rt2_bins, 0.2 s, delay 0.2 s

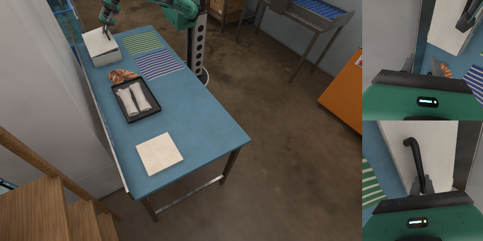R 683 -88 141, 46 -1 -89, 89 0 46, 14. L 674 96 330, 70 0 -71, -71 0 -70, 44. Base. Camera 855 1535 967, -28 -53 -80, -88 48 -1

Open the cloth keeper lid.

0 133 128 138 128 130 128 255 128 128 128 128 128 128 152 128 128 128
